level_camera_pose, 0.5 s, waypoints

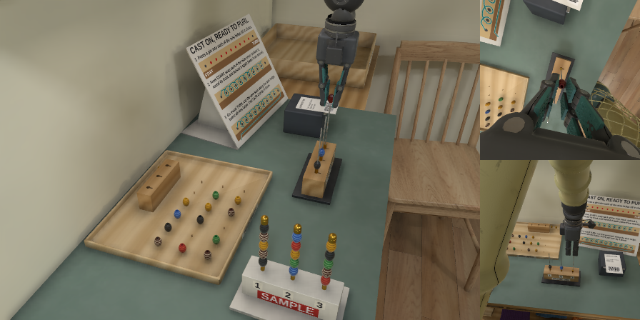R 208 434 888, 0 100 0, 94 0 -33, 15. Base. Camera 1443, 0 57 82, 100 0 0
R552608472500600500594500467015 B500500500

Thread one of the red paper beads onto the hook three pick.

R552611472500600500594500467009
